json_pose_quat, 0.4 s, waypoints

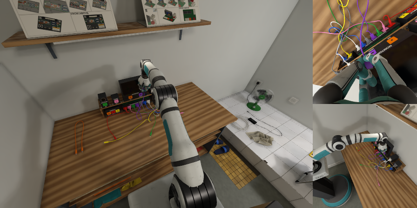R 833 -93 244, 20 6 -98, 98 1 20, 31, tips 0 28 100, 6 -2 146, 15 15 149, -18 11 150, -8 -3 147. Base. Camera 20 153 866, 67 -30 -68, -41 -91 0
{"arm": {"position": [0.833, -0.093, 0.244], "rotation": [0.048, 0.697, 0.709, 0.093], "gripper": 0.031, "thumb": [0.000, 0.028, 0.100], "index": [0.006, -0.002, 0.146], "middle": [0.015, 0.015, 0.149], "ring": [-0.018, 0.011, 0.150], "little": [-0.008, -0.003, 0.147]}, "base": [0.000, 0.000, 0.000]}

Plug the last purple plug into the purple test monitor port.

{"arm": {"position": [0.834, -0.085, 0.188], "rotation": [0.083, 0.665, 0.737, 0.089], "gripper": 0.017, "thumb": [0.000, 0.028, 0.099], "index": [0.004, -0.001, 0.144], "middle": [0.011, 0.015, 0.148], "ring": [-0.012, 0.009, 0.148], "little": [-0.007, -0.003, 0.146]}, "base": [0.000, 0.001, 0.000]}
